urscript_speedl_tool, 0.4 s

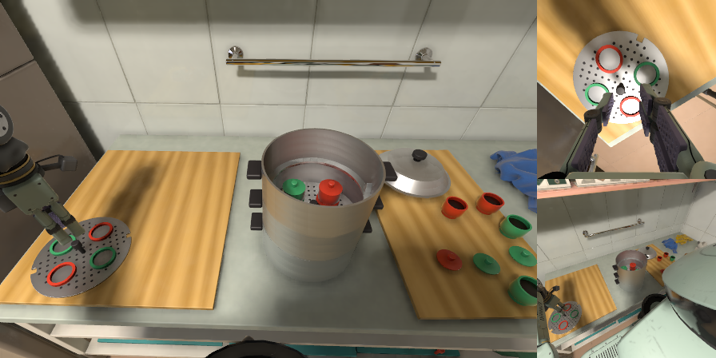R -425 439 317, 1 100 0, 77 -1 -64, 36. Base. Camera 559, 0 69 72, 100 0 0

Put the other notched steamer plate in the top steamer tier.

speedl(in_tool([-0.015, -0.018, 0.040, 0.00, 0.00, 0.00]), a=5)
rq_move(178)
set_base([0.000, 0.000, 0.000])
